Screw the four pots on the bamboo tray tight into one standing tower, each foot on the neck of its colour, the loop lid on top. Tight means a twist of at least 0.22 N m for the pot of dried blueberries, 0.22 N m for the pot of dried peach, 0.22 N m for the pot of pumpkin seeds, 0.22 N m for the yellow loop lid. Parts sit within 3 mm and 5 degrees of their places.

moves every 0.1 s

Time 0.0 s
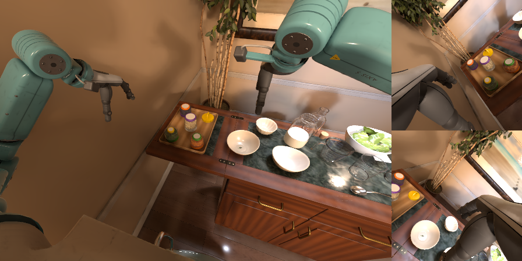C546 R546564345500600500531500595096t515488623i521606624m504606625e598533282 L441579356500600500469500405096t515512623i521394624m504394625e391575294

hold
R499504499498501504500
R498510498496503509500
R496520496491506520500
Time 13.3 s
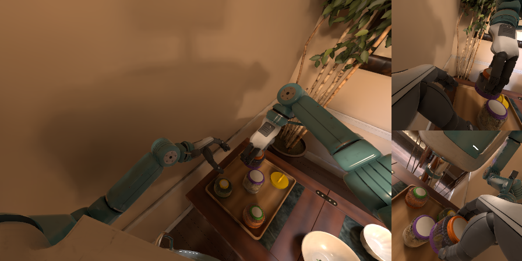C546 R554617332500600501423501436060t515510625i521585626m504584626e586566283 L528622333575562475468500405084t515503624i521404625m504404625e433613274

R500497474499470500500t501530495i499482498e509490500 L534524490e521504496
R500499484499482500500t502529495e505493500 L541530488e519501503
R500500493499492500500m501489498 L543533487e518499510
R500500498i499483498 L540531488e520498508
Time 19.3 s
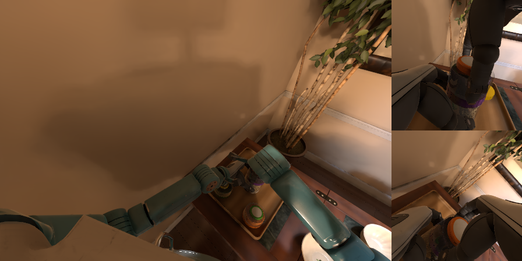C546 R558628324500600500565500576065t514505624i521585625m503585625e587602251 L557644324575562475468500405061t515491624i521415625m504415625e451613274

R501501500500469500500t500499500i500503500m500503500
R501500500500457500500t500494500i500507500m500507500
R500500500500449500500t500494500e544479485
R499500499500446501500m501505500
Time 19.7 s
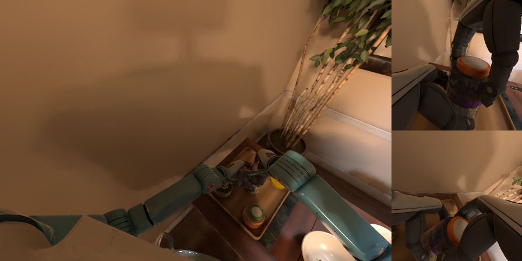C546 R558629324501600500515500599076t515500624i521591626m503591625e600597246 L557644324575562475468500405061t515491624i521415625m504415625e451613274

R500500499500445501500t500499500
R500499499500445501500t500501500
R500499500500445501500t500502500
R500499500500446501500
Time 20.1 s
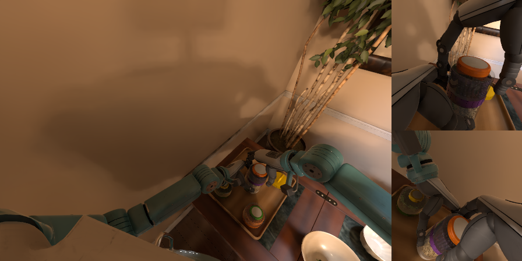C546 R558629324501600500441501580078t515500624i521592626m504593625e613586246 L557644324575561475468500405061t515491624i521415625m504415625e451613274

R501499500500446501500
R500499500500445501500
R498500499499445501500
R497501498499445500500m501503500
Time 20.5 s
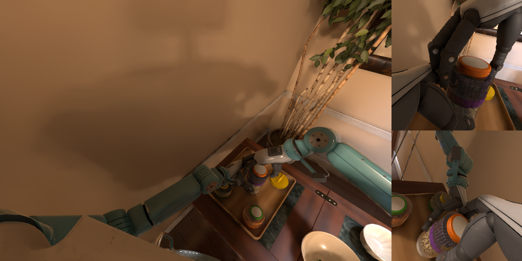C546 R558629324500600500401500517077t515500624i521593626m504591625e610579258 L556644324575561475468500405061t515491624i521415625m504415625e451613274

R499500499500445500500 L500500500500500501500
R500499500500444500500
R500500499499446500500m500501500
R499500499499454499500
